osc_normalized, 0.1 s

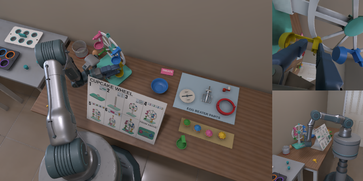R 592 86 130, 65 -76 2, -2 1 100, 32. Base. Camera 41 -287 1161, 39 19 -90, 37 -93 -3

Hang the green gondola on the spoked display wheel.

[-0.004, 0.008, 0.000, 0.000, 0.000, 0.000, 0.29, 0.000, 0.000, 0.000]
